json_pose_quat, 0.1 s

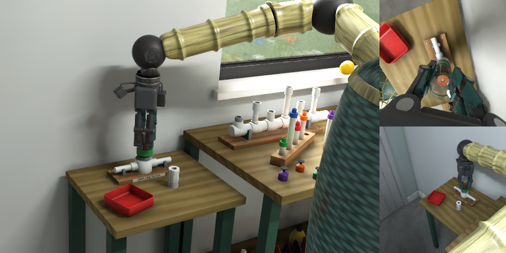R 778 7 110, 0 0 -100, 74 -68 0, 39. Camera -259 755 646, 70 -61 -36, -63 -77 7
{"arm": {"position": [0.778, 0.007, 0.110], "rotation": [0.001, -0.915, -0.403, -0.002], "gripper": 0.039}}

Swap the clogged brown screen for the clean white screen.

{"arm": {"position": [0.779, 0.008, 0.138], "rotation": [0.001, -0.960, -0.280, -0.002], "gripper": 0.033}}
